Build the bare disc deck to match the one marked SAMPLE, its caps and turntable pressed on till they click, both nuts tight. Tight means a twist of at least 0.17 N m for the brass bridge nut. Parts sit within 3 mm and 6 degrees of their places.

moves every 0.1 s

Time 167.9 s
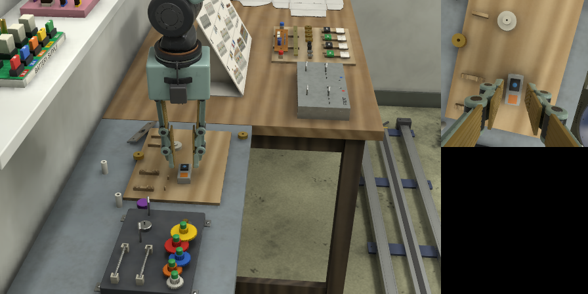C532 R482673520500600509600500499038e554499487

R500510499
R499512500
R499510500
R500506500
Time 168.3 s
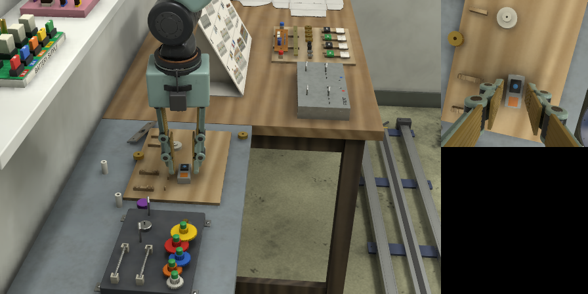C532 R481677520500600509600500499038e551502488

hold
hold
R500500500500500500462
hold
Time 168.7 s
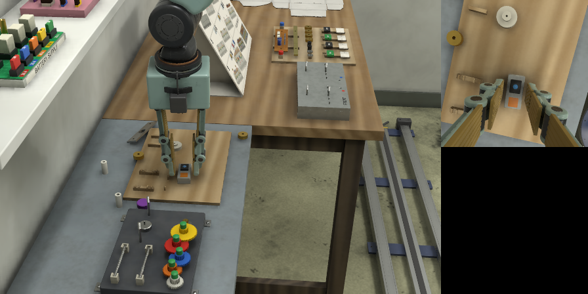C532 R482678520500600509600500499038e551502488

hold
hold
hold
hold
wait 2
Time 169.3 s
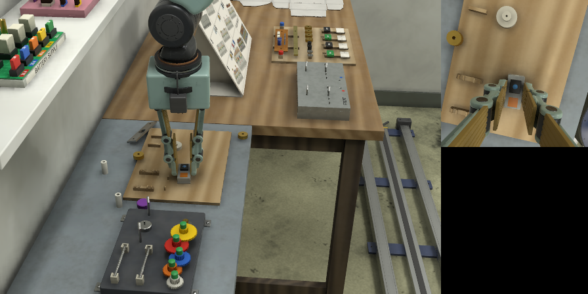C532 R482678520500600509600500499027e551502488

R500493500
R500485500
R500476497499498500500
R497473493499496500500
